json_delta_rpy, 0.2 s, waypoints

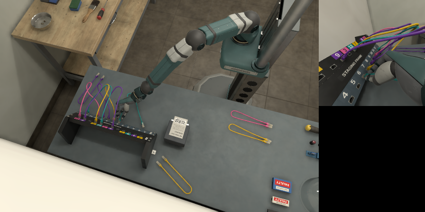R 607 622 913, 2 82 -57, 100 -2 1, 0, tips 15 36 124, 16 55 126, 6 44 68. Base. Camera 210 932 2090, 16 -35 -93, -95 -30 -5

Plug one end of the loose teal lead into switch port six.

{"arm": {"position": {"x": 0.0, "y": 8.2, "z": -3.4}, "rotation": {"roll": 0.2, "pitch": -0.1, "yaw": -0.2}, "thumb": {"thumb_x": 0.8, "thumb_y": 6.4, "thumb_z": -2.6}, "index": {"index_x": 1.4, "index_y": -8.3, "index_z": -2.8}, "middle": {"middle_x": -0.1, "middle_y": -0.1, "middle_z": -0.3}}, "base": {"forward": 0.1, "left": 0.0, "turn_left": 0.0}}
